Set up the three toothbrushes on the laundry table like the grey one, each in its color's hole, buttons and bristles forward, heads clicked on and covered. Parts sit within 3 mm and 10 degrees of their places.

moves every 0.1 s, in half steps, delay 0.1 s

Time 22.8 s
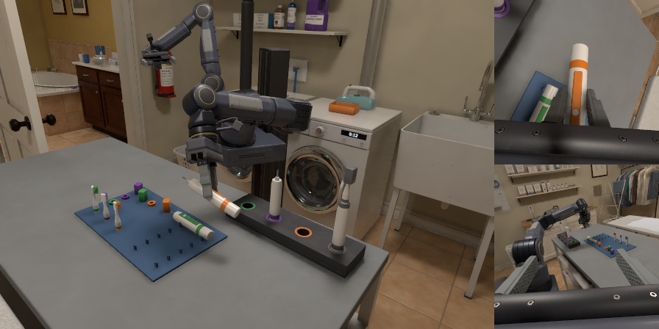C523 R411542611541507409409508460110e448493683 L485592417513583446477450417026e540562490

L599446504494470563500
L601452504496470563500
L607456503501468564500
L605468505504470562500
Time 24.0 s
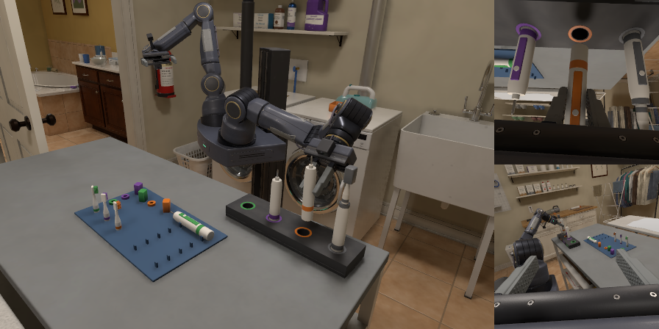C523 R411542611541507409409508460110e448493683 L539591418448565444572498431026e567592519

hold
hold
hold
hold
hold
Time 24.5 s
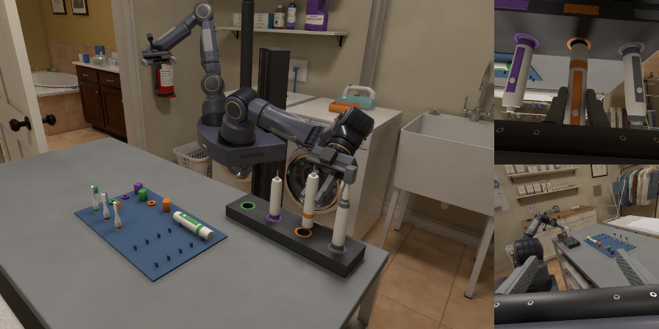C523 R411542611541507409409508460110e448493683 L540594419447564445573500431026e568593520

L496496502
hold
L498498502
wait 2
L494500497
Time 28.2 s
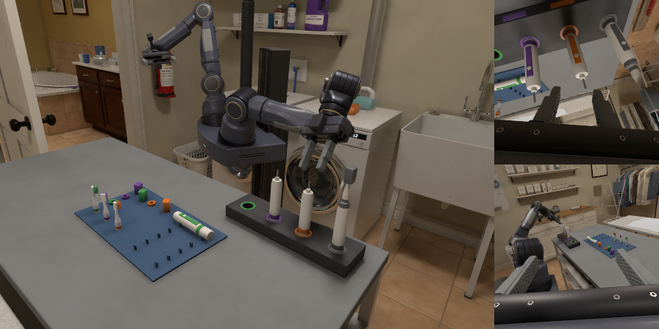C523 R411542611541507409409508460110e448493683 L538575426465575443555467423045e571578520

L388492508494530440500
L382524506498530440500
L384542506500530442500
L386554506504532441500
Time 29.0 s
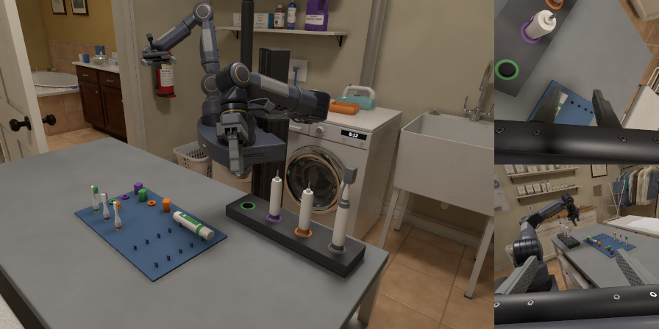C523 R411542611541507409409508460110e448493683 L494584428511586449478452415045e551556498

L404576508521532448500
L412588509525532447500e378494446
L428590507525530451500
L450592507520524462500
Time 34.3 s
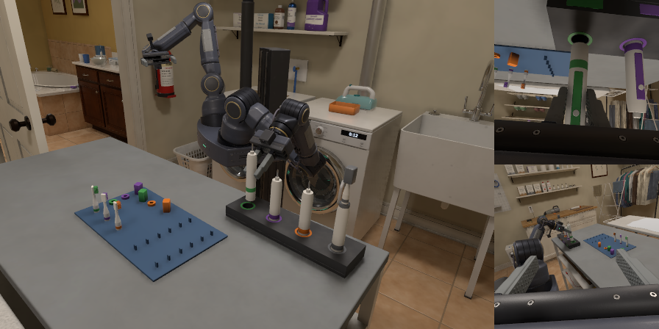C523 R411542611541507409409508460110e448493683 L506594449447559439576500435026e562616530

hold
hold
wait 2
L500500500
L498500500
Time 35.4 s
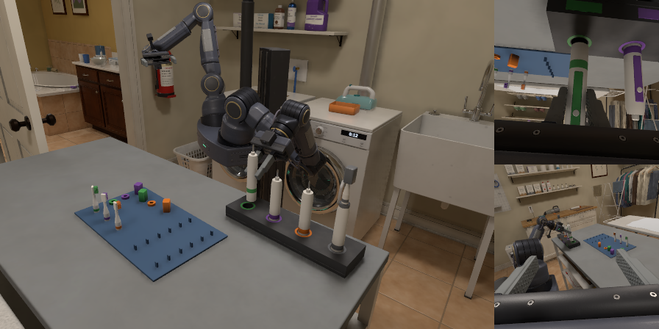C523 R411542611541507409409508460110e448493683 L506594449447559439576500435026e563616531

L489506489
L491506493
L494508499500502500500
L498512500
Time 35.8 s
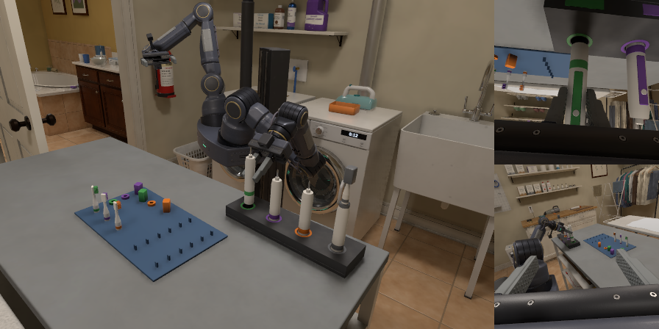C523 R411542611541507409409508460110e448493683 L504595447447559439576500435026e562616530

L500520502500500500500
L500528502
L500530502
L500528502
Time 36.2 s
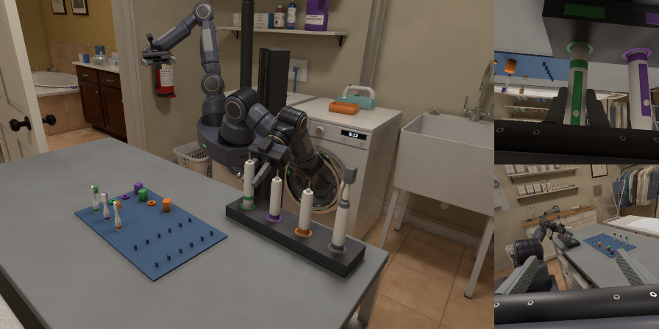C523 R411542611541507409409508460110e448493683 L504600447447559439575500434026e561619532

L498516502
hold
hold
hold
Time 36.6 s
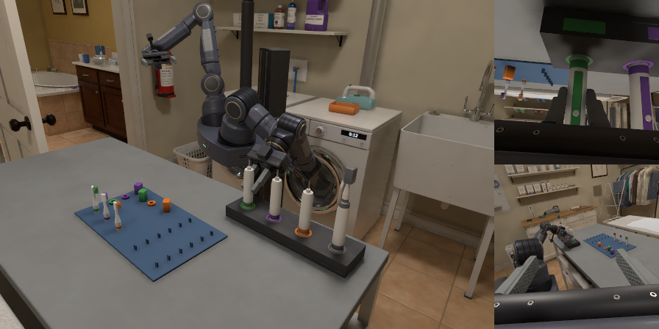C523 R411542611541507409409508460110e448493683 L504604447447559439575500434026e560622534

L500498502500500500516
hold
hold
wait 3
L500500500
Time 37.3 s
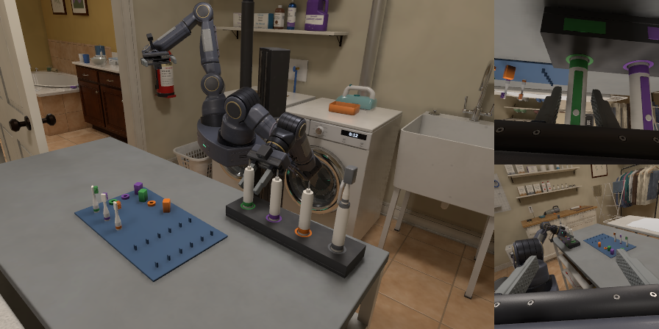C523 R411542611541507409409508460110e448493683 L504603447447559439575500434042e560622534

hold
hold
hold
L514484517500500500495
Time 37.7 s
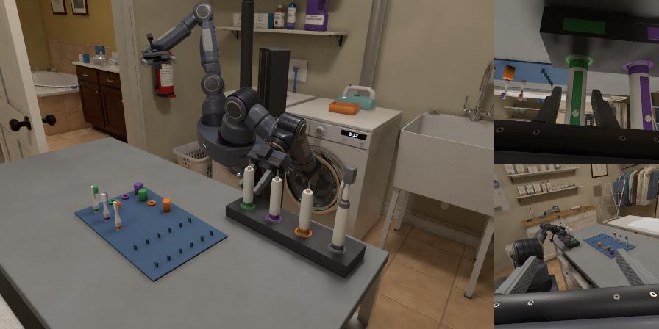C523 R411542611541507409409508460110e448493683 L504604447447559439575500434042e560622534

L524468536500502498500
L512460557493510487500e516490514
L485466570483522474500e505496506
L453482569476534460500e504494496
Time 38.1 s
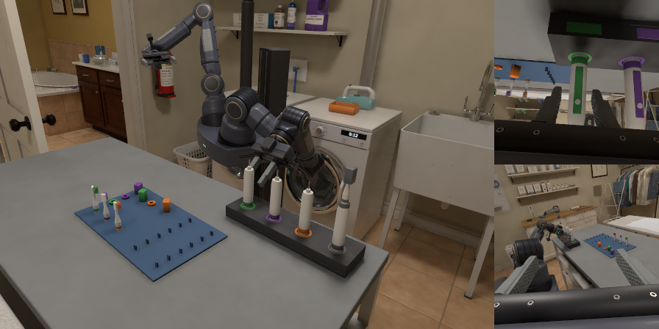C523 R411542611541507409409508460110e448493683 L507599453448560440574496432042e563620536

L432496563471540451500e507484485
L417504553468546447500e505474467
L412508541471546449500e499466452
L408510528473546451500e491458433
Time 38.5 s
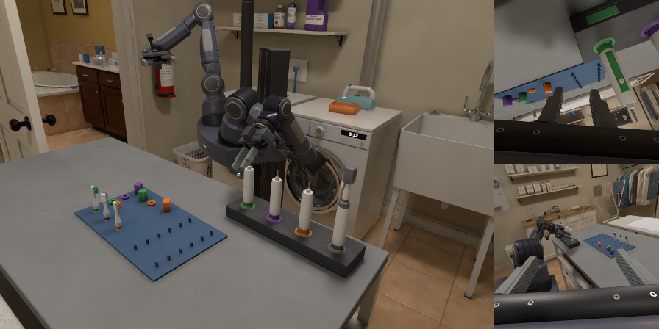C523 R411542611541507409409508460110e448493683 L494597466452565441547462420037e563617533

L405510518473548449500e483448415
L406508508473548451500e472442406
L404506502473550451500e462436401
L405508496475550452500e448432403
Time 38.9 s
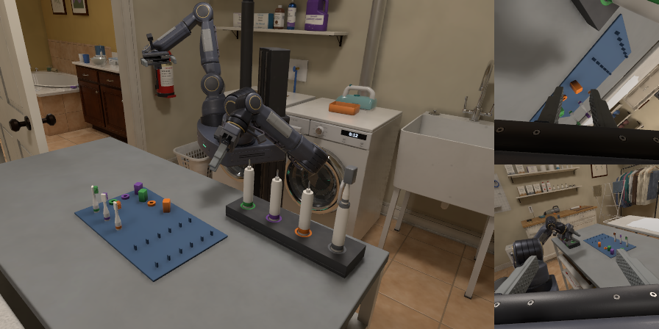C523 R411542611541507409409508460110e448493683 L475599469457570443500437422037e560607517

L405508492475550450500e438430404
L406508488477552452500e427430413
L404508486477554452500e421430422
L408508481479554454500e419434434
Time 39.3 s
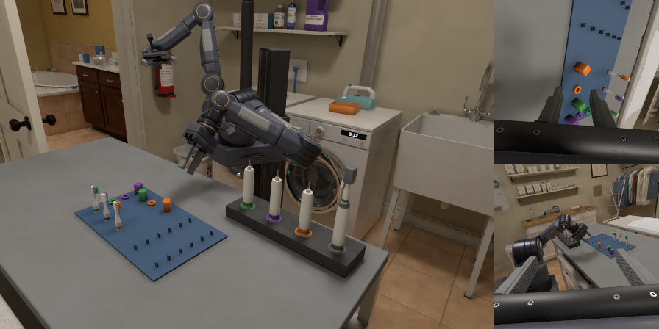C523 R411542611541507409409508460110e448493683 L456601468462574445452433443037e548592497

L408508481479554454500e414436443
L406510482481554454500e408438449
L408510481481556454500e403448458
Re502506500 L408514481481558454500
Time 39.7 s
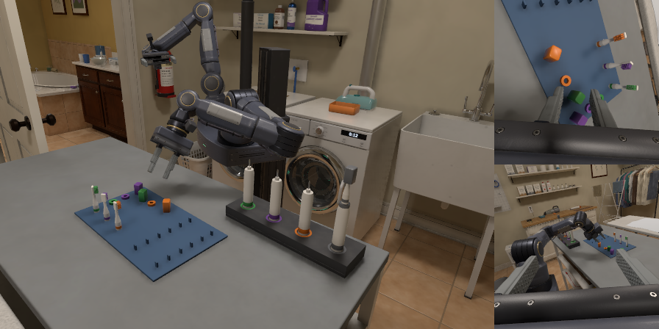C523 R411542611541507409409508460110e448492683 L436603463467579447416450478037e530579485

L410516481483558455500
L410520481485558455500e406466482
L416534483486556457500e404488488
Re500500500 L430548487488548465500
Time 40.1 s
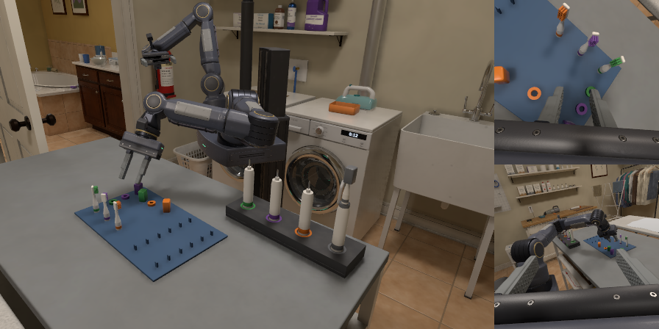C523 R411542611541507409409508460110e448493683 L417607459473582450404480519037e510570479

L449560491494534477500
L475562495497518488500
L492544499
L502528502
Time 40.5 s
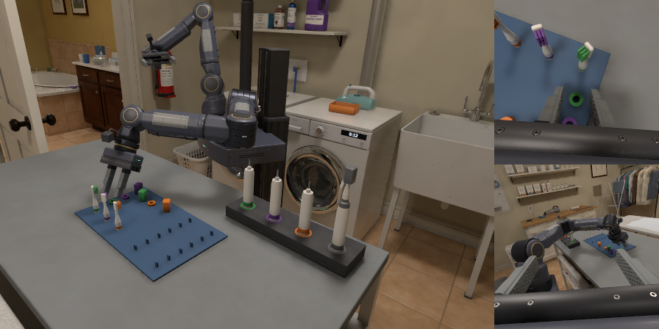C523 R410542611541507409409508460110e448493683 L406618456477584452410500544037e498572478

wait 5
L502498502
hold
hold
L502498502500500500463
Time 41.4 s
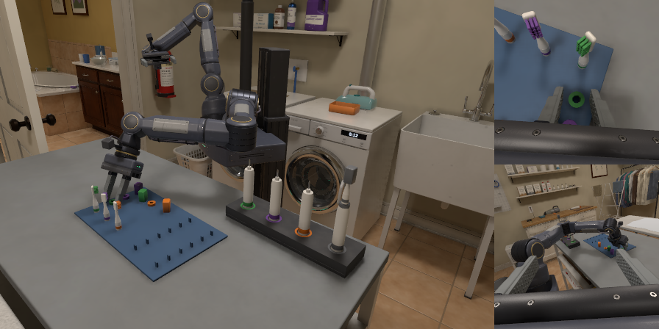C523 R411542611541507409409508460110e448493683 L406622456476584452410500544037e498574478

hold
hold
hold
hold
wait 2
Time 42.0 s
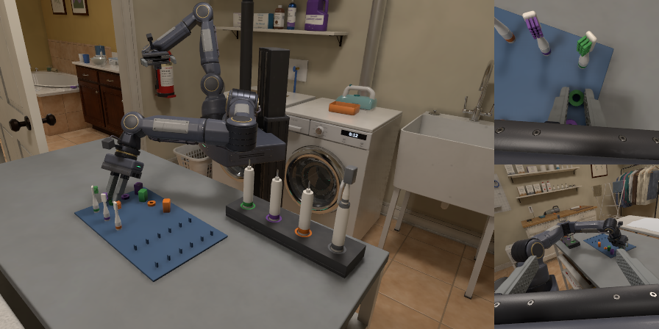C523 R411542611541507409409508460110e448493683 L406622456476584452410500544021e498574478

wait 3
L504474502
L510450501
L536428500
L566424497500502500500
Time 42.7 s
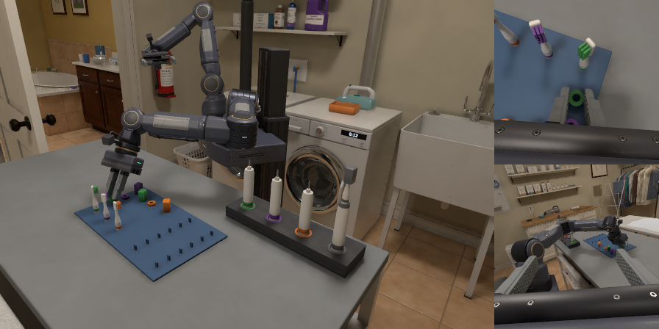C523 R410542611541507409409508460110e448493683 L407617456476584452410500544020e499571478

L596426494e596460512
L612436492500504500500e609470521
L620444494e616476530
L624448493500504500500e621478542
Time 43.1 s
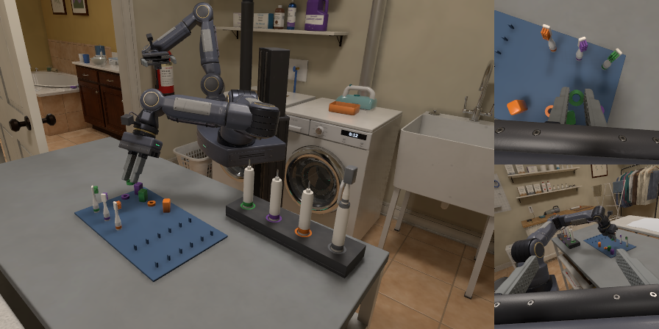C523 R411542611541507409409508460110e448493683 L424603455475584452411500546020e516563481

L626454493e618488550
L628456493500504500500
L628458491
L630458491500504500500e600504572
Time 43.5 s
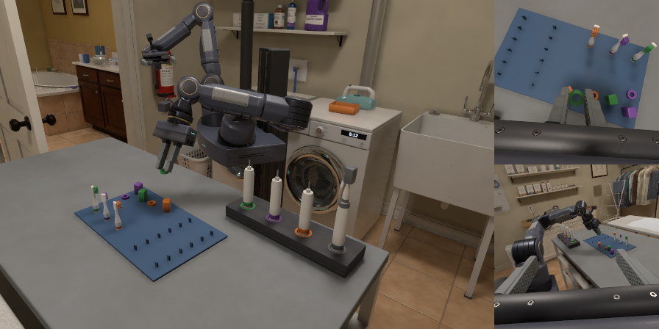C523 R411542611541507409409508460110e448493683 L449593454474584453412500548020e540560490

L628460493e590516573
L626462495500504498500
L626462493500504498500
L624460493
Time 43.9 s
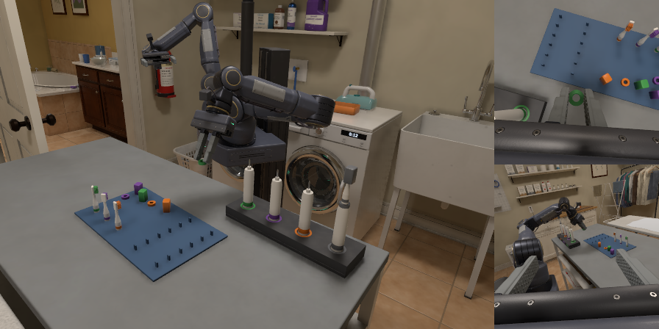C523 R411542611541507409409508460110e448493683 L475585452473584453414500550020e560562506

L618462494500502500500e547522562
L600468496500502500500e528544535
L578476496500502500500e514546517
L556484496e505534506
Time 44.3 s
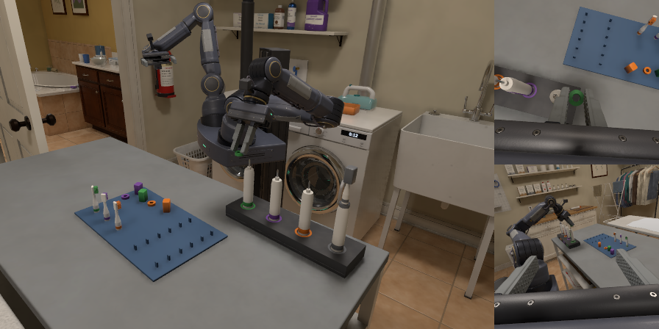C523 R411542611541507409409508460110e448493683 L499578451472584454415500552020e570567518

L530492499e500518500
hold
L500498502
hold
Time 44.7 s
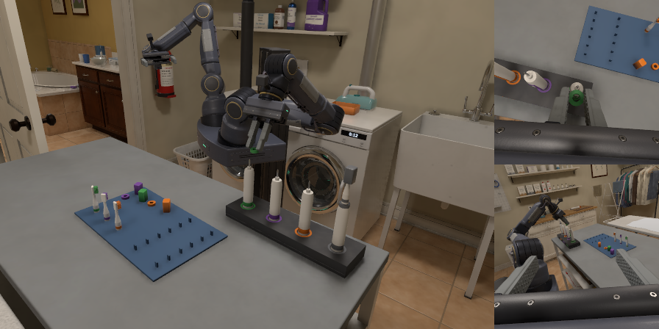C523 R411542611541507409409508460110e448493683 L507576450472584454415500553020e570572519

hold
hold
L498498500
L496498500
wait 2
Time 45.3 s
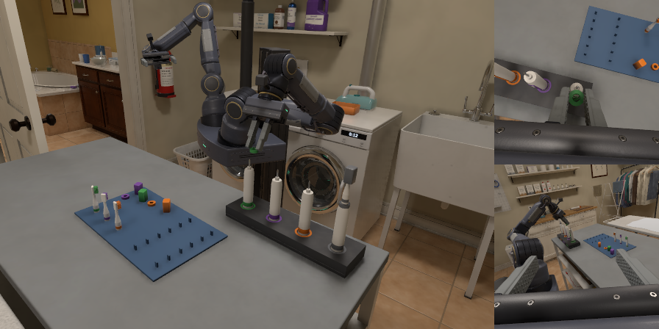C523 R411542611541507409409508460110e448493683 L506575450472584454415500552020e570572519

hold
L493502493
L486506483
L484508480
L488508485
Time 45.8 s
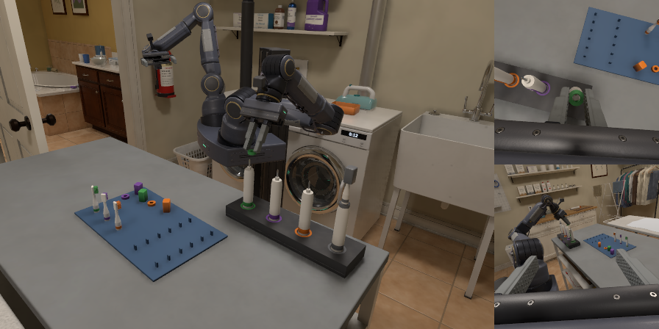C523 R411542611541507409409508460110e448493683 L505576448472584454415500552020e570572518

L493512493
L498516498
L500524502
L500532502
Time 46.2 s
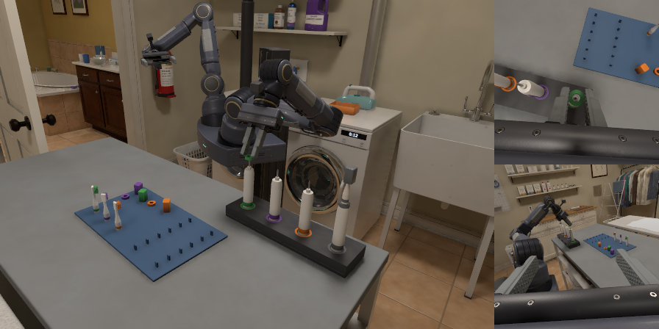C523 R411542611541507409409508460110e448493683 L503579446472584454415500552020e569573516

L500536502
L500532502
L500520502
hold
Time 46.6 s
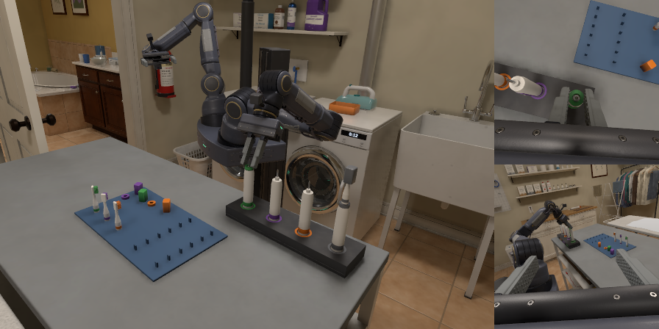C523 R411542611541507409409508460110e448493683 L504586446472584454415500552020e569577518

hold
hold
L500502502502500500515
hold
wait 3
